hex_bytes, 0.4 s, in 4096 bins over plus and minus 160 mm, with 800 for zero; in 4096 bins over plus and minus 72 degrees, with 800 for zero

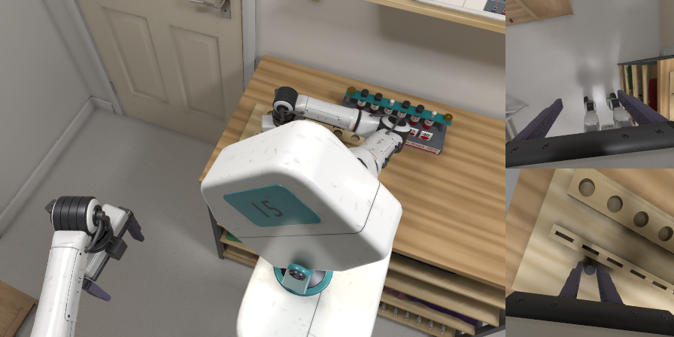R 89 1150 751, 0 100 0, 100 0 -2, 33. L -283 866 275, 0 100 0, 38 0 93, 128. Base. Camera 1172, 0 86 51, 100 0 0

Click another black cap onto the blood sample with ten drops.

800801802800800800FFF800800800800800800000800800800
